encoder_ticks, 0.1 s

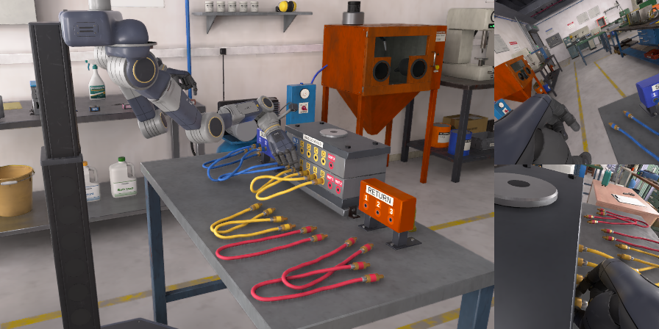R joints -23 53 -15 36 -30 -99 138, 615 -90 933, 39 -8 -92, -19 -98 1, 0, tips 10 40 121, 15 65 126, 7 46 63, -10 43 56, -22 42 51. L joints 33 32 39 110 39 -111 -35, 393 452 1106, 37 -20 -91, -92 -17 -34, 19, tips 15 -23 124, 15 -71 125, 6 -43 74, -10 -40 66, -21 -39 60. Torso joints 679. Base. Camera -101 -1489 1445, 34 89 -31, 93 -36 0
1781,2653,1877,2460,1706,917,3618,0,10,40,121,15,65,126,7,46,63,-10,43,56,-22,42,51,2426,2407,2491,3302,2496,788,1644,19,15,-23,124,15,-71,125,6,-43,74,-10,-40,66,-21,-39,60,679,0,0,2048

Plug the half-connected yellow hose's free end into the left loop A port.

1779,2665,1876,2443,1707,937,3621,0,19,65,109,23,29,108,7,46,63,-10,44,56,-22,42,51,2425,2408,2490,3298,2494,791,1644,19,15,-23,124,15,-72,125,6,-44,74,-10,-40,66,-21,-39,60,679,0,0,2048
